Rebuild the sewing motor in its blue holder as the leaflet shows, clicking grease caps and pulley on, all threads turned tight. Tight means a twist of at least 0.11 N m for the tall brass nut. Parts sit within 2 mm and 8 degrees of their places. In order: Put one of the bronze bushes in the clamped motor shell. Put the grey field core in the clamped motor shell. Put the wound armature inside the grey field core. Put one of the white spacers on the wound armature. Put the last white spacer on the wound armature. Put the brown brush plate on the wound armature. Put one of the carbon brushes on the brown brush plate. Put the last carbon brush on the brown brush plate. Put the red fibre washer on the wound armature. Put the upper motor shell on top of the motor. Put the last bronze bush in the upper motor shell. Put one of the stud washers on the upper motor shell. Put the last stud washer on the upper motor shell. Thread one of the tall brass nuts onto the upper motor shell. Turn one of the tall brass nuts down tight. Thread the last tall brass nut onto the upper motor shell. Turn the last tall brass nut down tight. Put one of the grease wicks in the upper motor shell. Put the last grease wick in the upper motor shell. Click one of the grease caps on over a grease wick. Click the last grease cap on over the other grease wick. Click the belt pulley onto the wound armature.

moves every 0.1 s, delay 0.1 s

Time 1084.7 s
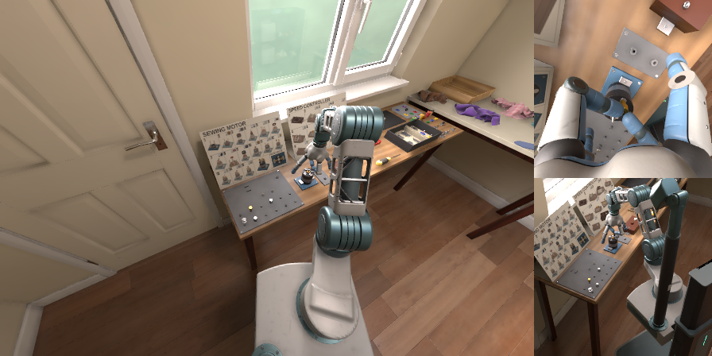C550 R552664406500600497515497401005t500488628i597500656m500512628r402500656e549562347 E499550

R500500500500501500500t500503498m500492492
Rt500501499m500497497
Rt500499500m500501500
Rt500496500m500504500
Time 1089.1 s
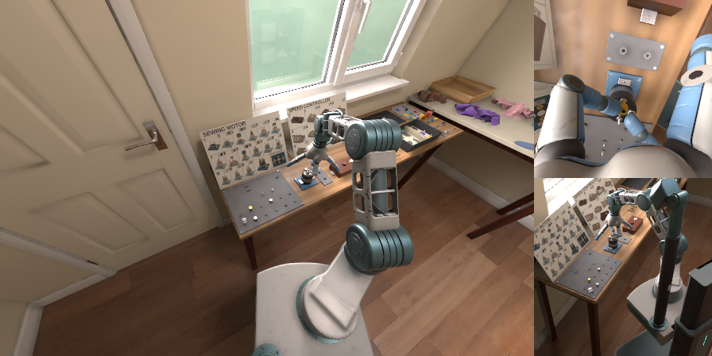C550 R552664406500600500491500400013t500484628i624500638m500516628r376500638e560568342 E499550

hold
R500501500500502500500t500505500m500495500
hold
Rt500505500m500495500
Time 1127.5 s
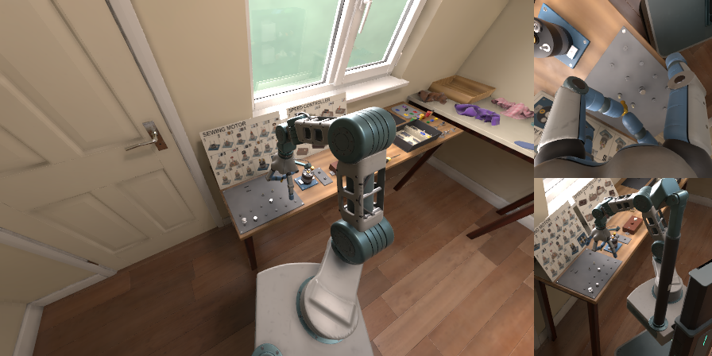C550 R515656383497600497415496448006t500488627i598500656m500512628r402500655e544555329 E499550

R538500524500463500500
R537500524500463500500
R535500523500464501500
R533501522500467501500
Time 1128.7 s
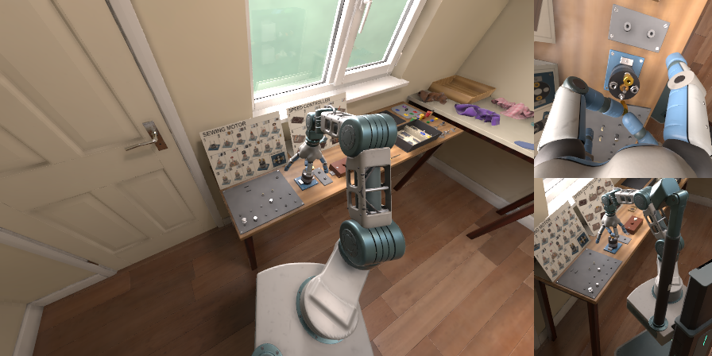C550 R543660401500600495494495400006t500488627i598500656m500512628r402500655e554564341 E499550

R499500500
hold
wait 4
R500501500
R500503500
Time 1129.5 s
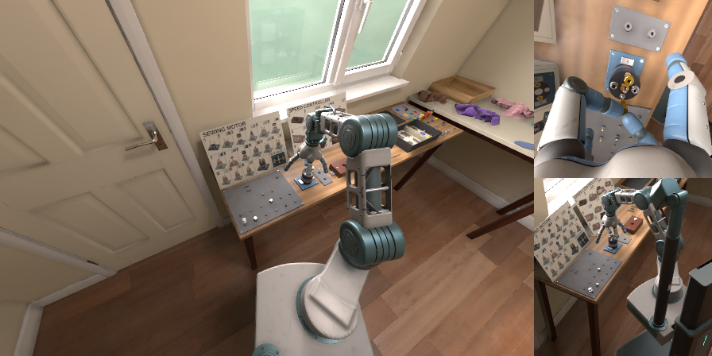C550 R543660401500600495493496400006t500488627i598500656m500512628r402500655e554564340 E499550

R500505500
R500506500
R500505500
R500505500
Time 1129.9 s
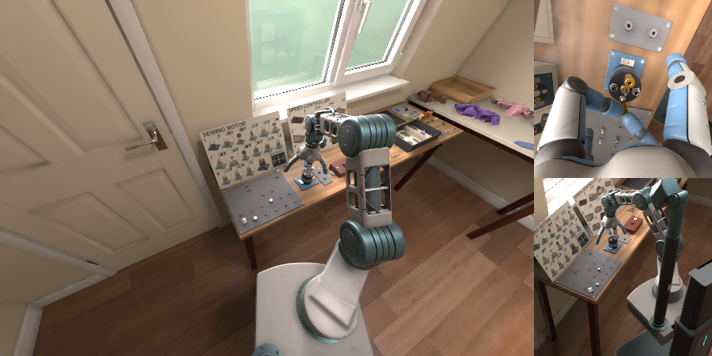C550 R543662401500600495493495400006t500488627i598500656m500512628r402500655e554564341 E499550

R500505500
R500504500
R500503500
hold
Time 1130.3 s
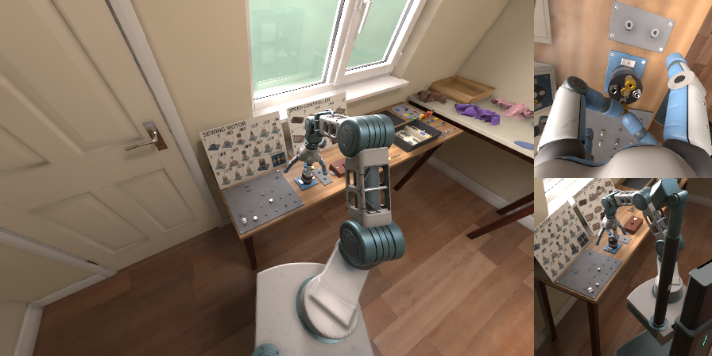C550 R543664402500600495493495400005t500488627i598500656m500512627r402500655e554565342 E499550

hold
R501500500500504501500
R501500500500509501500
R501500500500519500500
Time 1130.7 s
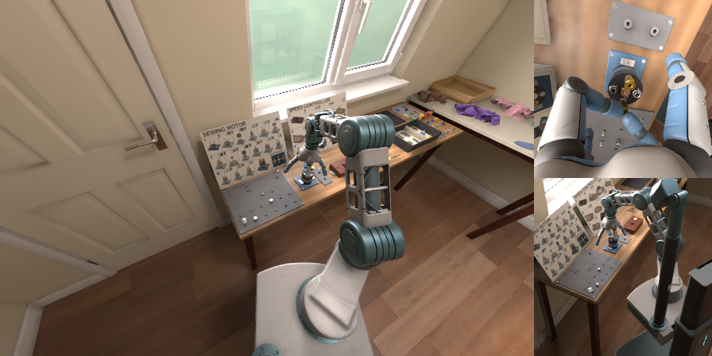C550 R543664401499600496490496401005t500488627i598500656m500513628r402500655e554565342 E499550

R501500500500530500500
R501500500500541500500e503500500
R501500500499548500500
R501500500499552500500
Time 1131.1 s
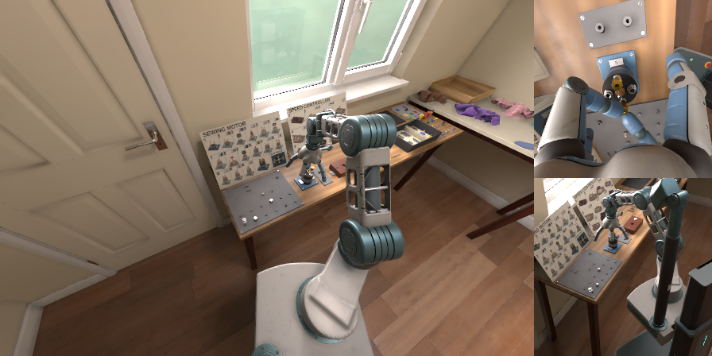C550 R543664401497600496444495417005t500488627i598500656m500513628r402500655e555564342 E499550

R501500499500553500500
R500500499500553500500
R500500499500553500500
R500501499499553500500
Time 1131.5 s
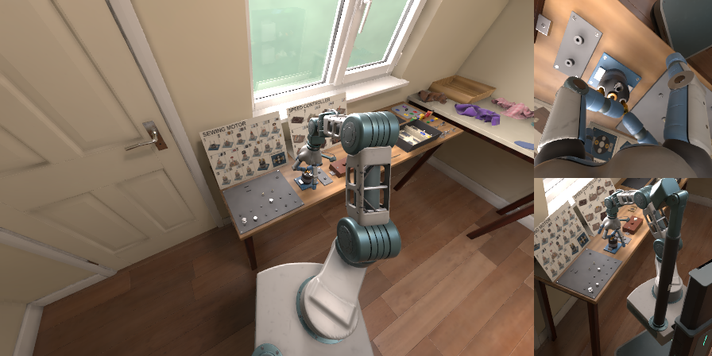C550 R543664401495600500401495490005t500488627i598500656m500513628r402500655e554562340 E499550

R500501499499553500500
R500501499500553500500
R500501499500553500500
R500501499499553500500
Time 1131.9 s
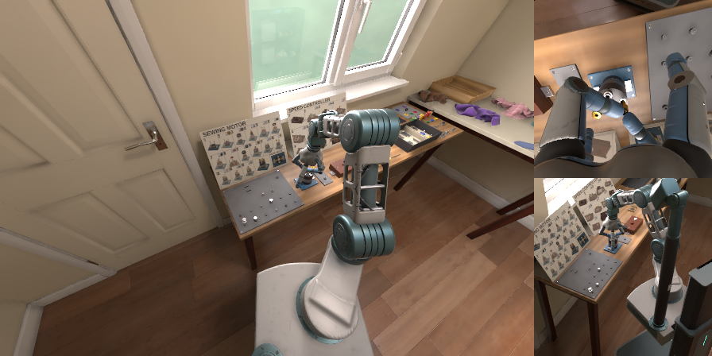C550 R543664401496600503423495564005t500488627i598500656m500513628r402500655e552560340 E499550

R499501499499553500500e496498499
R499501500500553500500
R499501500500553500500t500504497m500491491r501500501
R499501500499553500500
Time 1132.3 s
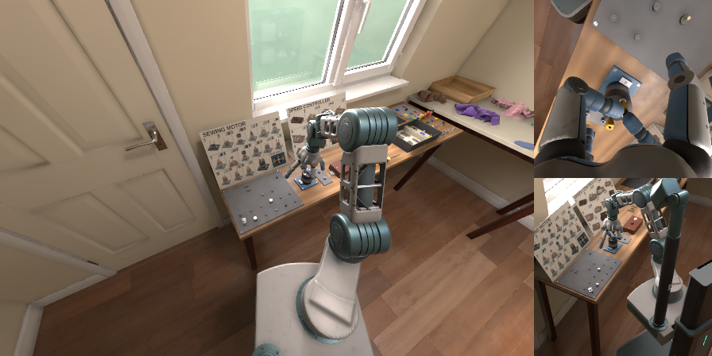C550 R543664402499600505481495598005t500488627i598500656m500513628r402500655e551559339 E499550

R499501500500553500500
R499501500500553500500
R499501500500552500500
R499501501499552500500
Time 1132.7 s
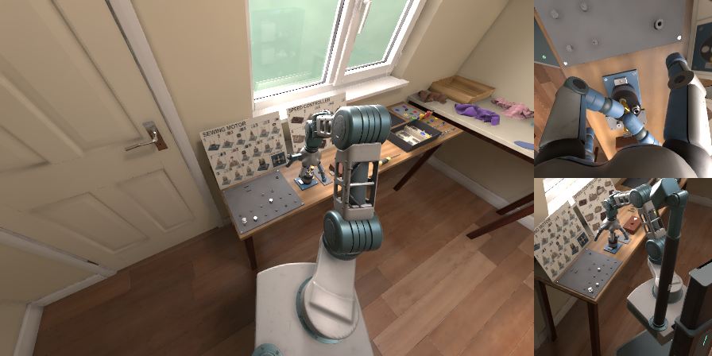C550 R543664401502600504556495582005t500488627i598500656m500513628r403500656e547558340 E499550

R499501501500553500500
R499501501500553499500
R499501501500553499500
R499501501500553500500
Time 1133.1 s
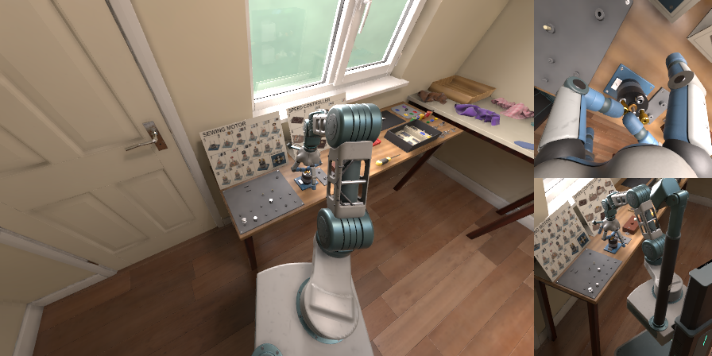C550 R543664401505600501598495519005t500488627i598500656m500513628r403500656e543558342 E499550

R500501501500553500500e498503505
R500501501500553500500
R500501501500553500500
R500501501500553500500
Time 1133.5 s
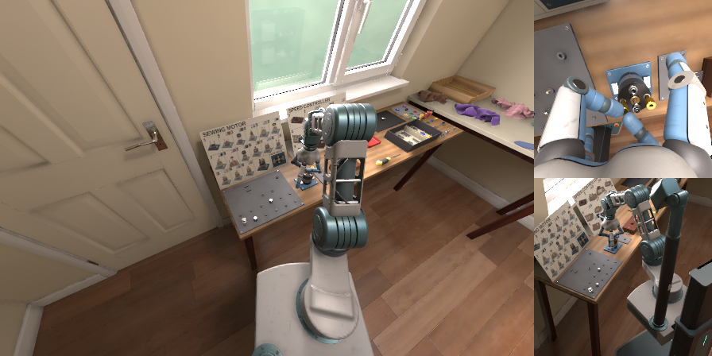C550 R543664401504600498582496443005t500488627i598500656m500513628r403500656e542559343 E499550

R500501501499551500500
R500501501499542500500
R500501501500531499500
R500501501500517499500
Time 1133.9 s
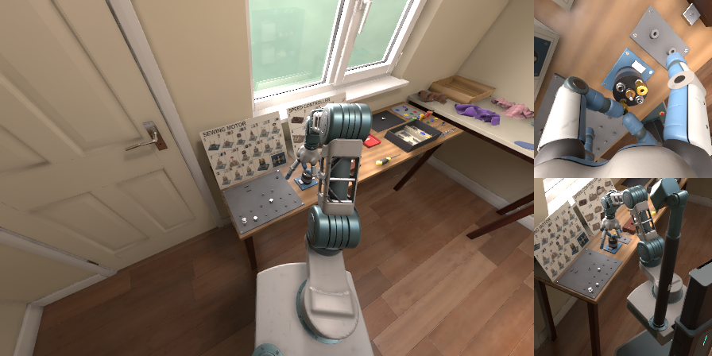C550 R543664401501600495528495404005t500488627i598500656m500513628r403500656e540559345 E499550

R500501501500506500500
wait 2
Rt500503498m500493493
Rt500501500m500498498
Rt500499500m500501500
Rt500496500m500503500
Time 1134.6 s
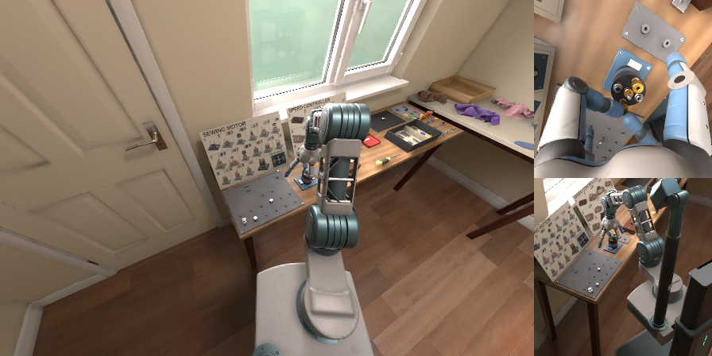C550 R543665401501600495518495402005t500488627i598500656m500513628r403500656e540559345 E499550

Rm500504500
hold
R500500500500498500500i509500495r491500495
R500500500503488501500t500499500i515500491r485500491
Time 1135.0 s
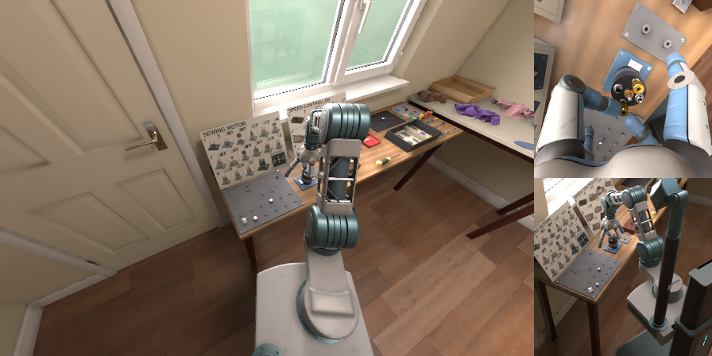C550 R543665401501600495519495402013t500485627i599500655m500517628r401500655e540559345 E499550

R500499499505476502500i517500489r483500490
R500499499503462502500i514500490r484500489
R500500500501452501500t500500501i510500493r487500490
R500500500500447500500i507500495
